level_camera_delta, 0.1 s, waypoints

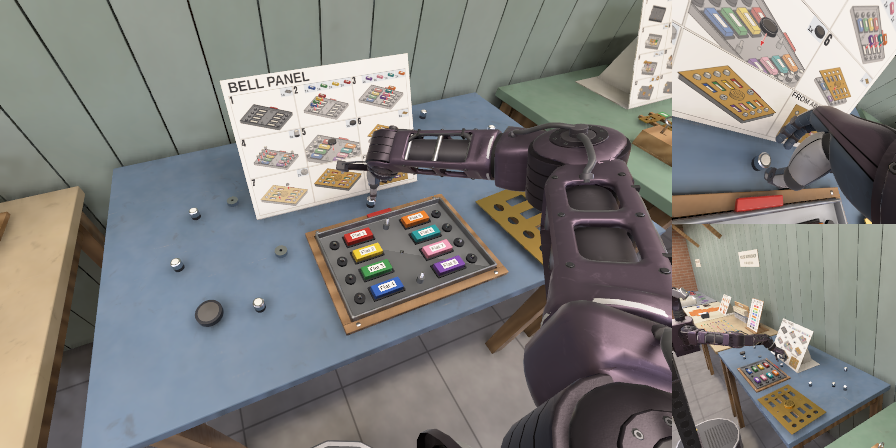R 87 505 542, 0 100 0, 14 0 99, 33, tips 13 17 104, 20 62 105, 5 62 105, -8 34 55, -18 32 50. Base. Camera 560, 0 76 65, 100 0 0

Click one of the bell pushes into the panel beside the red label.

R497505504501502500501t500500500m500500500r500500499l500500500 B500500500
